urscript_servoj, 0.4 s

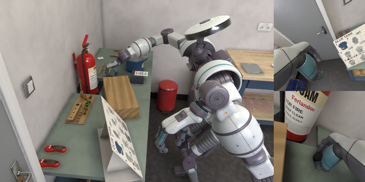R joints 86 80 -71 111 44 -63 72, 679 -527 29, 0 0 -100, 87 -49 0, 36, tips 22 29 153, 34 86 154, 9 86 154. L joints 6 68 73 127 79 -108 26, 417 593 383, 0 0 -100, -97 -26 0, 40, tips 21 -27 153, 30 -88 155, 6 -88 154. Torso joints 401. Base. Camera 605 1150 1006, -7 -83 -56, -100 7 3
servoj([1.5059, 1.4033, -1.2472, 1.9336, 0.7685, -1.0961, 1.2617]) # right
rq_move(177) # right
set_thumb([0.022, 0.029, 0.153]) # right
set_index([0.034, 0.086, 0.154]) # right
set_middle([0.009, 0.086, 0.154]) # right
servoj([0.1077, 1.1891, 1.2763, 2.2120, 1.3786, -1.8807, 0.4456]) # left
rq_move(169) # left
set_thumb([0.021, -0.027, 0.153]) # left
set_index([0.030, -0.088, 0.155]) # left
set_middle([0.006, -0.088, 0.154]) # left
set_torso([0.401])
set_base([0.000, 0.000, 0.0000])

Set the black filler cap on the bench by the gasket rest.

servoj([1.4977, 1.4006, -1.2475, 1.9293, 0.7609, -1.0900, 1.2659]) # right
rq_move(209) # right
set_thumb([0.022, 0.036, 0.152]) # right
set_index([0.034, 0.082, 0.154]) # right
set_middle([0.009, 0.084, 0.154]) # right
rq_move(168) # left
set_base([0.000, 0.000, -0.0001])
